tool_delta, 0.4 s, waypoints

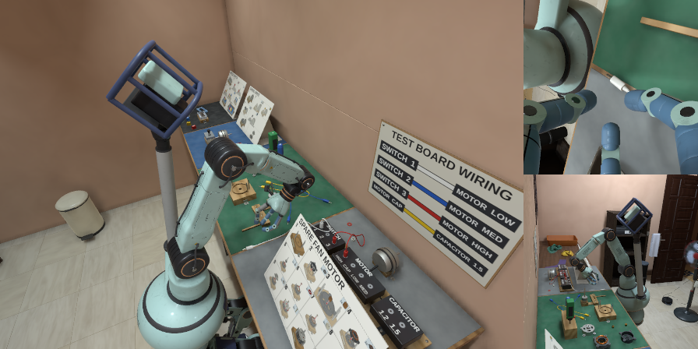R -70 797 746, -67 71 -23, 72 70 5, 30, tips 0 -23 146, 20 12 147, -20 11 147. Base. Camera 899, -5 59 80, 100 9 0

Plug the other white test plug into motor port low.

R488522519504503483501t500500500i500500500m500499500 B500500500
